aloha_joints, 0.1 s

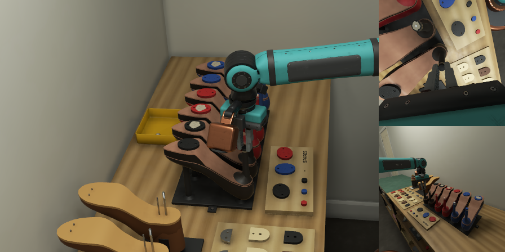R joints -16 -3 97 0 86 -67, 602 156 200, 0 0 -100, -99 13 0, 14. Base. Camera 216 1468 1174, 32 -77 -55, -94 -33 -8
[-0.282, -0.059, 1.695, -0.001, 1.504, -1.163, 0.12, 0.000, 0.000, 0.000]

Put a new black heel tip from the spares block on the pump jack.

[-0.282, -0.058, 1.691, -0.001, 1.508, -1.163, 0.25, 0.000, 0.000, 0.000]
